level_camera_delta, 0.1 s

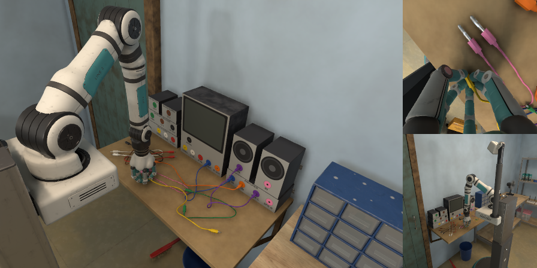R -202 825 861, 0 100 0, 83 0 -55, 17, tips 0 -21 146, 11 -3 146, 9 11 145, -9 11 145, -11 -3 145. Base. Camera 853, 4 55 83, 100 -7 0

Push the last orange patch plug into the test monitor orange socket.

R500502500500500500486t501521487i467498476m481486485r518492490l531498476 B500500500
